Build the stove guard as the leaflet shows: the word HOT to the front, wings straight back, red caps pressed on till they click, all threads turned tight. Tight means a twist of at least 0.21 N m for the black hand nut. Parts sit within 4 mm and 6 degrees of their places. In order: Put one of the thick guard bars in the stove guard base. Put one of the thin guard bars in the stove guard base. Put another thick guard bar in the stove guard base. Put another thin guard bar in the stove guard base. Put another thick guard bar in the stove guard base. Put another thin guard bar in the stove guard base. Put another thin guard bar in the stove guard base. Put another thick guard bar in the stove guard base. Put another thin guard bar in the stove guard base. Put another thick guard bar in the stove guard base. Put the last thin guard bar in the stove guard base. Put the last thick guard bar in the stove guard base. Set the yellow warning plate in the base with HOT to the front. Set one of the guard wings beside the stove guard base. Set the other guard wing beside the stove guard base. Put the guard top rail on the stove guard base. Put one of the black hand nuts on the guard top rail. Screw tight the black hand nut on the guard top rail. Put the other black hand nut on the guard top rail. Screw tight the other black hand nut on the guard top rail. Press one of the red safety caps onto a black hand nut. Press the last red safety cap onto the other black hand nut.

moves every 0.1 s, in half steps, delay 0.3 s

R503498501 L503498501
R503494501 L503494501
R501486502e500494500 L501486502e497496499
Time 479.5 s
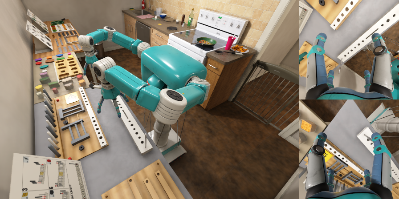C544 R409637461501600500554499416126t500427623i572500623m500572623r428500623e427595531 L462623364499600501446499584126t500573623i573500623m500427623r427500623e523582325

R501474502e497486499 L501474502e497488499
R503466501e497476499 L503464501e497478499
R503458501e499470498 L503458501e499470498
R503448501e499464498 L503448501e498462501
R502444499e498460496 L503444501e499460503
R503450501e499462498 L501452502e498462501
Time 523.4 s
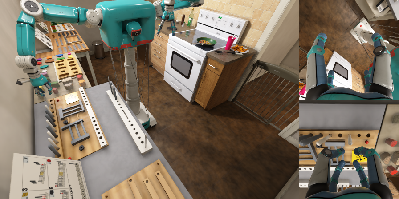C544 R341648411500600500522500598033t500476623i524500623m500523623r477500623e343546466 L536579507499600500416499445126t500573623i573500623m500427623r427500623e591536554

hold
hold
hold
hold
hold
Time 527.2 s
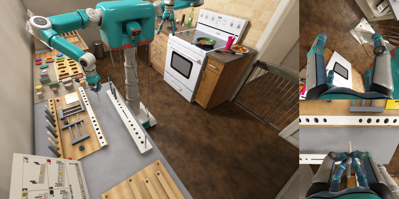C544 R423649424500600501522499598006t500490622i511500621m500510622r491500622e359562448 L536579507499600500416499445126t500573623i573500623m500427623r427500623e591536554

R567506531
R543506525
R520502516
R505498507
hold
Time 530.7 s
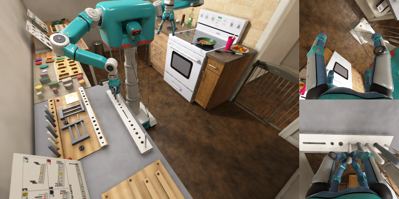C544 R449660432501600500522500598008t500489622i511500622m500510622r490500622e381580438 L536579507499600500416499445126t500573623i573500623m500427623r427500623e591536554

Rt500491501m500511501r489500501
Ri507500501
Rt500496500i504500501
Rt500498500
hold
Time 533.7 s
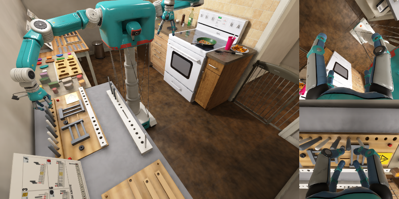C544 R356649383500600500521500598033t500476623i523500623m500523623r476500623e357568450 L536579507499600500416499445126t500573623i573500623m500427623r427500623e591536554

hold
hold
hold
hold
R500514500t500505500i496500500m500495500r505500500
R499532498499502498500t500512500i489500500m500488500r512500500
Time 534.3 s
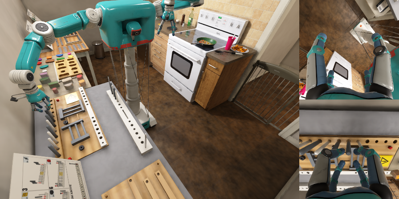C544 R355650382499600500521500598033t500476623i523500623m500523623r476500623e357569449 L536579507499600500416499445126t500573623i573500623m500427623r427500623e591536554

R499538498t500508500i493500500m500493500r507500500
R499534498t500505498i492500497m500492497r508500497
R500520500t500503500i497500500m500496500r504500500
Rt500503499i496500499m500495499r504500499
R499498503500500500500t500508496i490500495m500489494r511500494
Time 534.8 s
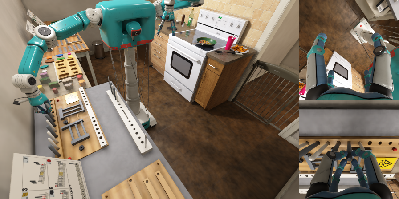C544 R355657381500600500522500598016t500486623i516500623m500515623r484500623e360573448 L536579507499600500416499445126t500573623i573500623m500427623r427500623e591536554

Rt500513492i482500489m500481488r518500489
hold
Ri483500490
Rt500512493m500482489r517500490
hold
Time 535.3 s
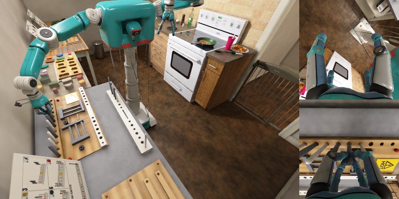C544 R355659381500600500522500598010t500488622i512500621m500512622r488500622e361576447 L536579507499600500416499445126t500573623i573500623m500427623r427500623e591536554

hold
R498476501
R500456500
R501440502
R508434508
R540450524
R577474544
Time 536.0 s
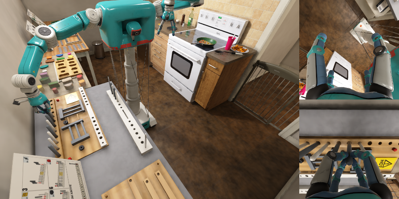C544 R355655381500600500522500598010t500488622i512500621m500512622r488500622e359573448 L536579507499600500416499445126t500573623i573500623m500427623r427500623e591536554

R598492552
R608500552
R613504548
R616506545
R617504542
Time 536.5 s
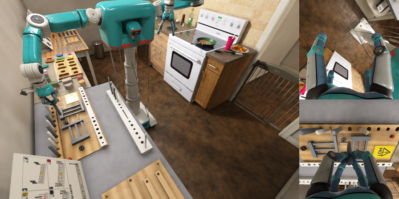C544 R370645389500600500522500598010t500488622i512500621m500512622r488500622e353560453 L536579507499600500416499445126t500573623i573500623m500427623r427500623e591536554

R618504544
R615504543e533516471
R614506545
R614504545
R616504545
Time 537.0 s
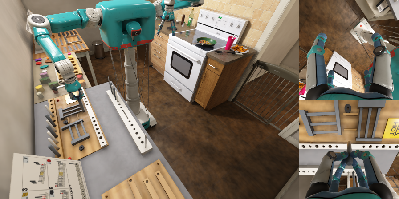C544 R402647402500600500522500598010t500488622i512500621m500512622r488500622e357561449 L536579507499600500416499445126t500573623i573500623m500427623r427500623e591536554

R613504542
R607506544
R595506545
R583506543497500499500e561524479
R560506536e546514485
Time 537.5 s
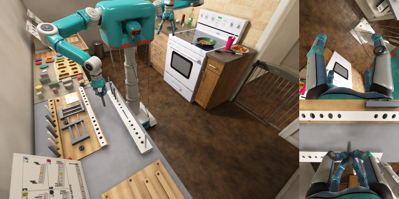C544 R433649414500600500522499598010t500488622i512500621m500512622r488500622e371569441 L536579507499600500416499445126t500573623i573500623m500427623r427500623e591536554

R539504525
R519500514
hold
R498498501
hold
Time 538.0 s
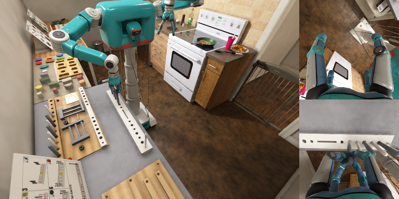C544 R453651424500600499522500598010t500488622i512500621m500512622r488500622e385575436 L536579507499600500416499445126t500573623i573500623m500427623r427500623e591536554

hold
hold
hold
R496508500m501481488
R493520499502500499500
R496524500
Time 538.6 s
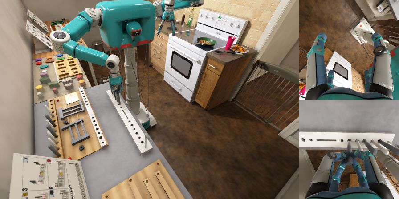C544 R454651425501600500522500598010t500488622i512500621m500512622r488500622e385575436 L536579507499600500416499445126t500573623i573500623m500427623r427500623e591536554

R499524503
R501528502
R501530502
R499518503
hold
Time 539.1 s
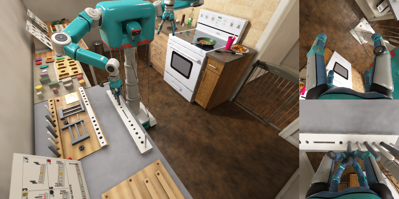C544 R453657424501600501522499598010t500488622i512500621m500512622r488500622e386578436 L536579507499600500416499445126t500573623i573500623m500427623r427500623e591536554

hold
Rt500506497i491500496m500490495r509500496
Rt500500501i499500500m500499500r501500500
Rt500499500i501500500m500501500r499500500
Rt500497500i503500500m500503500r497500500
Rt500497499i503500499m500504499r496500499
Rt500492500i508500500m500508500r492500500
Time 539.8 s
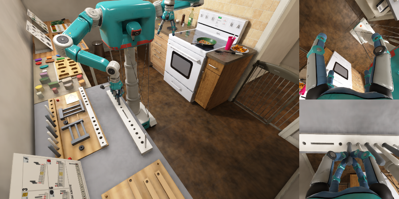C544 R453661424501600500522499598012t500487622i513500622m500512622r488500622e386581436 L536579507499600500416499445126t500573623i573500623m500427623r427500623e591536554

Rt500492500i507500501m500508501r492500501
Ri506500501r493500501
Rt500497501i504500501m500504501r496500501
hold
hold
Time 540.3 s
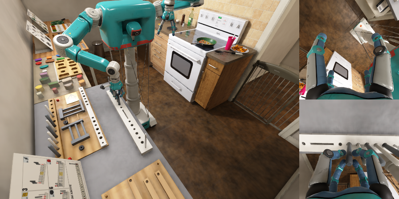C544 R453661424501600501522499598027t500479622i520500622m500520622r481500622e386581437 L536579507499600500416499445126t500573623i573500623m500427623r427500623e591536554

R500496500
R500484500
R499464503
R491444499
R478430494
R444440486
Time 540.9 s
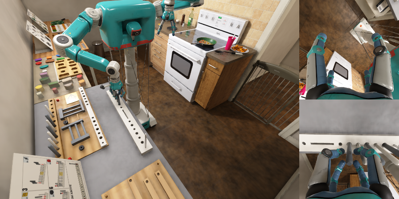C544 R453660424501600501522499598033t500476623i523500623m500523623r477500623e386580436 L536579507499600500416499445126t500573623i573500623m500427623r427500623e591536554

R404468473
R378492467
R370498463
R370496463
R372496464
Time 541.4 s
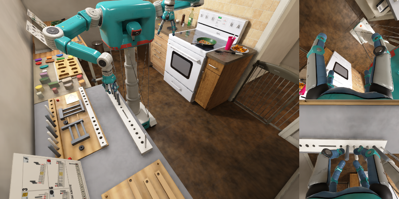C544 R445647422501600500522500598033t500476623i523500623m500523623r477500623e374570439 L537579507499600500416499445126t500573623i573500623m500427623r427500623e591536554

R372496464501500502500
R372496463
R370496463
R372496464
R372496464
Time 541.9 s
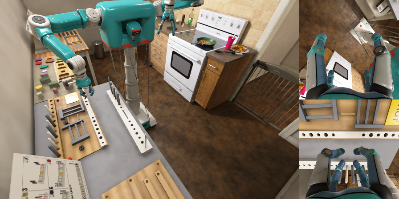C544 R406646410501600500522499598033t500476623i523500623m500523623r477500623e356560450 L536579507499600500416499445126t500573623i573500623m500427623r427500623e591536554

R372496463
R374500464e497500503
R381504465
R406510468498498501500
R439522478
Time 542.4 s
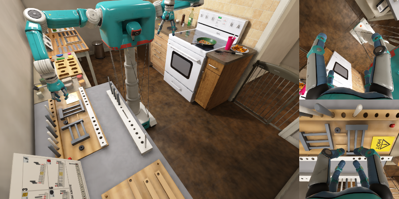C544 R374646400500600500522500597033t500476623i523500623m500523623r477500623e349556457 L536579507499600500416499445126t500573623i573500623m500427623r427500623e591536554

R470522486
R490510496
hold
hold
hold
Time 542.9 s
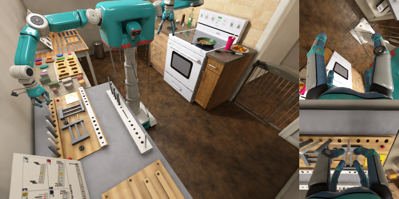C544 R349651391501600500522500598033t500476623i523500623m500523623r477500623e351562455 L536579507499600500416499445126t500573623i573500623m500427623r427500623e591536554

hold
hold
hold
R500514500t500509500i493500501m500492500r508500500
R500530500t500512500i489500501m500488500r511500500
R501536502503500501500t500512500i488500500m500488500r512500500
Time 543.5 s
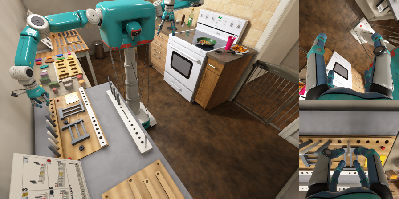C544 R349651391500600499522500598033t500476623i523500623m500523623r477500623e351562455 L536579507499600500416499445126t500573623i573500623m500427623r427500623e591536554

R501530502t500503498i495500498m500495498r504500498
R501516502500500500500t500508496i488500494m500489494r511500495
R499504503t500502499i497500499m500497499r502500499
Rt500507498i492500497m500491497r508500497
R498498501t500511494i485500492m500484492r515500492
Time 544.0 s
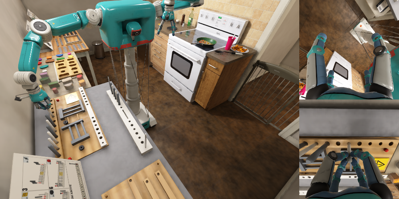C544 R349659391500600501522499598011t500488623i513500622m500512622r488500622e353567453 L536579507499600500416499445126t500573623i573500623m500427623r427500623e591536554

Rt500514492i480500488m500480488r519500489
Ri482500489r518500489
Rm500482489r517500490
Ri483500490
Rt500512493r516500490
hold
Ri484500490m500483489
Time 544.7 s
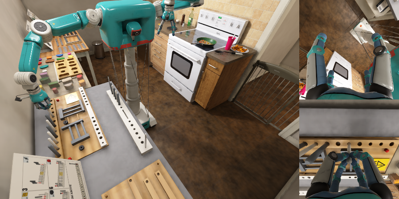C544 R349659391500600500522500598006t500490622i510500622m500510622r490500622e353568453 L536579507499600500416499445126t500573623i573500623m500427623r427500623e591536554

Rm500483490r516500491
R498494501r515500491
R498478501
R501458502
R504440505
R512432508
R548452528
R588482544
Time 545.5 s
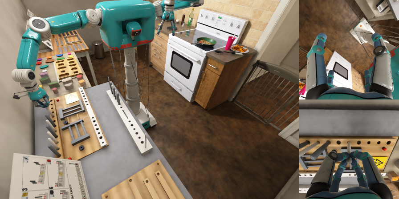C544 R349653391500600500522500598006t500490622i510500622m500510622r490500622e352565454 L536579507499600500416499445126t500573623i573500623m500427623r427500623e591536554

R611498543
R619502531
R624504522
R627504519
R626504517
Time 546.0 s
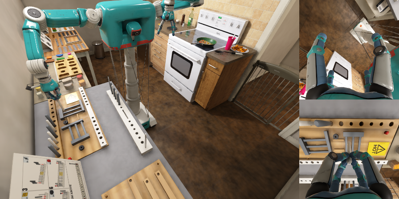C544 R366645399500600500521500598006t500490622i510500622m500510622r490500622e348554458 L536579507499600500416499445126t500573623i573500623m500427623r427500623e591536554

R626504517
R624504517
R624504517e558532456
R627504519e570532454
R627504519
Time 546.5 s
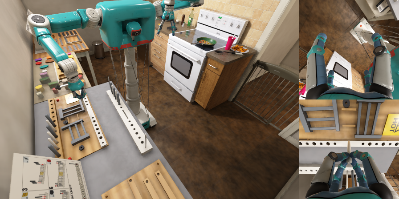C544 R404647405500600501521499598006t500490622i510500622m500510622r490500622e356560450 L536579507499600500416499445126t500573623i573500623m500427623r427500623e591536554

R623504520498500501500
R617504521
R605508528i485500491
R587508533499500498500
R566506533
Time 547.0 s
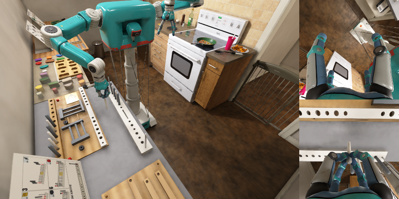C544 R436649409499600501521500598006t500490622i510500622m500510622r490500622e375570439 L536579507499600500416499445126t500573623i573500623m500427623r427500623e591537554

R543504525
R521502515
hold
hold
hold
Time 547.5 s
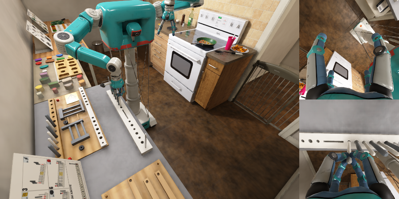C544 R458651417500600500521500598006t500490622i510500622m500510622r490500622e390576434 L536579507499600500416499445126t500573623i573500623m500427623r427500623e591537554

hold
hold
hold
R496506500
R495514498501500502500
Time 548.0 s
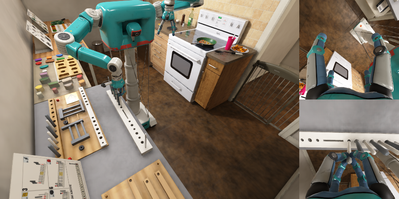C544 R458652417500600500521500598006t500490622i510500622m500510622r490500622e391577434 L536579507499600500416499445126t500573623i573500623m500427623r427500623e591537554

R497520499
R498524501
R499526503
R499526503
R499516503
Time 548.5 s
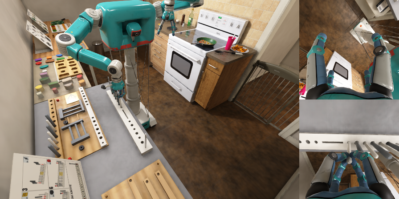C544 R458656417499600501521499598006t500490622i510500622m500510622r490500622e392578434 L536579507499600500416499445126t500573623i573500623m500427623r427500623e591537554

hold
hold
Rt500509495i488500494m500487492r511500494
R498498501t500503498i496500498m500495497r504500498
Rt500499500i501500500m500501500r499500500
Rt500498500i502500500m500502500r498500500
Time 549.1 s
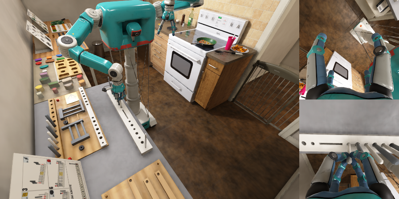C544 R458660417499600501521500598006t500490622i510500622m500510622r490500622e393581435 L536579507499600500416499445126t500573623i573500623m500427623r427500623e591537554

Rt500497500i503500500m500503500r497500500
Rt500496500i504500500m500504500r496500500
Rt500489500i511500500m500511500r489500500
Rm500510501r490500501
Ri507500501
hold
Rt500499501i502500501
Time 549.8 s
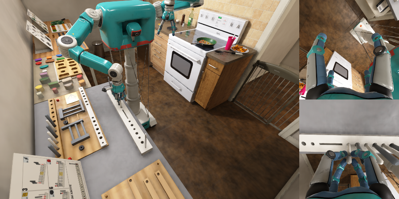C544 R458660417499600501521499598019t500483623i516500622m500516622r484500622e393581435 L536579507499600500416499445126t500573623i573500623m500427623r427500623e591537554

hold
R500494500
R498482501
R498468501
R501450502
